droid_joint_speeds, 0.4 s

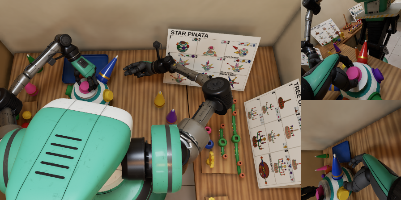R joints 78 42 -114 76 -14 34 -157, 497 -59 157, -31 94 -14, 67 11 -73, 54, tips 15 12 125, 24 82 126, 6 81 125, -10 40 63, -21 38 57. L joints 62 34 -65 78 105 -99 -70, 405 120 209, -28 14 -95, 47 88 -1, 42, tips 17 -18 124, 24 -73 125, 7 -77 125, -10 -43 56, -22 -42 51. Torso joints 346. Base. Camera -131 -160 1312, 38 0 -92, -2 -100 0

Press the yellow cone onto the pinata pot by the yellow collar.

[0.29, 0.69, -0.10, 0.81, -0.92, -0.30, 0.14, 0.36, 0.001, -0.003, 0.000, 0.000, 0.005, 0.000, 0.000, 0.008, 0.000, 0.000, 0.000, 0.007, -0.001, 0.000, 0.004, 0.00, 0.00, 0.00, -0.01, 0.00, 0.00, 0.00, 0.72, 0.000, 0.000, 0.000, 0.000, 0.000, 0.000, 0.000, 0.000, 0.000, 0.000, 0.000, 0.000, 0.000, 0.000, 0.000, 0.000, 0.000, 0.000, 0.000]
